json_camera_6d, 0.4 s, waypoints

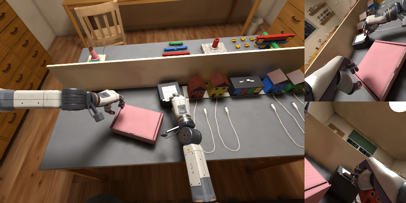R 105 -9 724, -9 -27 96, -14 -95 -28, 0, tips 15 41 124, 24 52 125, 7 53 125, -9 40 61, -21 39 55. L -166 36 664, 6 52 85, -68 65 -35, 30, tips 15 -24 124, 24 -70 125, 6 -69 125, -10 -40 66, -22 -39 60. Base. Camera 696, -5 -55 -83
{"right": {"position": [0.105, -0.009, 0.724], "rotation": [-0.986, 0.164, -0.043, -0.145, -0.948, -0.284], "gripper": 0.000, "thumb": [0.015, 0.041, 0.124], "index": [0.024, 0.052, 0.125], "middle": [0.007, 0.053, 0.125], "ring": [-0.009, 0.040, 0.061], "little": [-0.021, 0.039, 0.055]}, "left": {"position": [-0.166, 0.036, 0.664], "rotation": [0.735, 0.552, -0.394, -0.675, 0.650, -0.348], "gripper": 0.030, "thumb": [0.015, -0.024, 0.124], "index": [0.024, -0.070, 0.125], "middle": [0.006, -0.069, 0.125], "ring": [-0.010, -0.040, 0.066], "little": [-0.022, -0.039, 0.060]}, "base": [0.000, 0.000, 0.000]}

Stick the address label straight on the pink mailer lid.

{"right": {"position": [0.102, -0.040, 0.685], "rotation": [-0.985, 0.164, -0.043, -0.146, -0.948, -0.281], "gripper": 0.000, "thumb": [0.017, 0.055, 0.118], "index": [0.022, 0.043, 0.122], "middle": [0.006, 0.045, 0.121], "ring": [-0.010, 0.040, 0.059], "little": [-0.021, 0.040, 0.053]}, "left": {"position": [-0.167, 0.036, 0.663], "rotation": [0.735, 0.552, -0.394, -0.675, 0.650, -0.348], "gripper": 0.030, "thumb": [0.015, -0.025, 0.124], "index": [0.024, -0.069, 0.125], "middle": [0.006, -0.069, 0.125], "ring": [-0.010, -0.040, 0.066], "little": [-0.021, -0.039, 0.060]}, "base": [0.000, 0.000, 0.000]}
